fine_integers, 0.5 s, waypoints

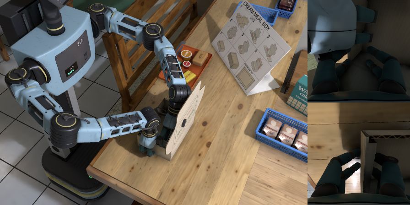R 512 -90 19, 1 0 -100, 1 100 0, 6, tips 19 -2 128, 19 20 129, -19 20 129, -19 -2 128. L 576 -53 80, 3 -44 -90, -7 90 -44, 36, tips 19 26 131, 19 -26 131, -19 -28 132, -19 27 131. Base. Camera 850 -695 1139, -31 57 -76, 88 48 1
51238,-8975,1914,231,31361,26,631,1873,-216,12832,1857,2035,12908,-1857,2024,12913,-1857,-229,12781,57588,-5302,8044,-1138,30397,-7063,3605,1853,2636,13063,1857,-2589,13126,-1857,-2761,13192,-1857,2651,13075,0,0,0

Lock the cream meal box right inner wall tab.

51293,-8530,2448,222,31388,-51,4494,1873,-2544,13049,1857,3405,13104,-1857,3512,13111,-1857,-2594,13124,56248,1926,10481,-1600,30762,-4997,3509,1853,2650,13066,1857,-2569,13106,-1857,-2532,13085,-1857,2657,13057,2,1,1
